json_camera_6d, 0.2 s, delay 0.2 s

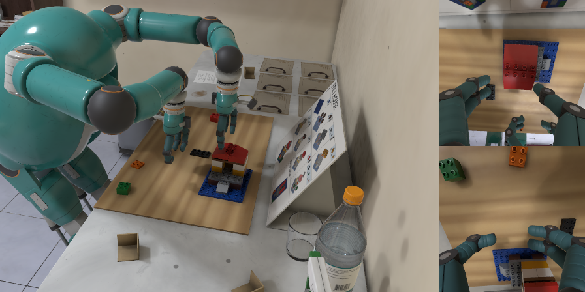R -128 29 1199, -4 85 52, 26 -49 83, 46, tips 0 -32 130, 12 31 131, -12 31 130. L 16 -28 1196, -3 83 55, -25 53 -81, 71, tips 0 45 145, 12 -44 147, -12 -43 146. Base. Camera 739, 4 -85 -52
{"right": {"position": [-0.128, 0.029, 1.199], "rotation": [-0.965, -0.169, 0.203, 0.261, -0.491, 0.831], "gripper": 0.046, "thumb": [0.000, -0.032, 0.130], "index": [0.012, 0.031, 0.131], "middle": [-0.012, 0.031, 0.130]}, "left": {"position": [0.016, -0.028, 1.196], "rotation": [0.967, 0.167, -0.193, -0.253, 0.530, -0.809], "gripper": 0.071, "thumb": [0.000, 0.045, 0.145], "index": [0.012, -0.044, 0.147], "middle": [-0.012, -0.043, 0.146]}, "base": [0.000, 0.000, 0.000]}

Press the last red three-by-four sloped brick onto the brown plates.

{"right": {"position": [-0.128, 0.029, 1.199], "rotation": [-0.964, -0.169, 0.203, 0.261, -0.490, 0.831], "gripper": 0.046, "thumb": [0.000, -0.032, 0.130], "index": [0.012, 0.031, 0.131], "middle": [-0.012, 0.031, 0.130]}, "left": {"position": [0.020, -0.036, 1.228], "rotation": [0.967, 0.165, -0.195, -0.255, 0.589, -0.767], "gripper": 0.077, "thumb": [0.000, 0.048, 0.146], "index": [0.012, -0.047, 0.146], "middle": [-0.012, -0.047, 0.146]}, "base": [0.000, 0.000, 0.000]}
